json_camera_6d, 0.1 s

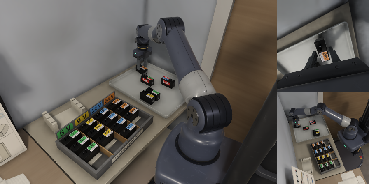R 22 -159 1268, -3 79 61, 75 -39 54, 42. Base. Camera 705, 3 -79 -62
{"arm": {"position": [0.022, -0.159, 1.268], "rotation": [-0.661, -0.472, 0.583, 0.750, -0.386, 0.537], "gripper": 0.042}, "base": [0.000, 0.000, 0.000]}

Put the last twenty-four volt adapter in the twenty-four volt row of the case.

{"arm": {"position": [0.022, -0.159, 1.268], "rotation": [-0.654, -0.474, 0.589, 0.756, -0.382, 0.532], "gripper": 0.022}, "base": [0.000, 0.000, 0.000]}
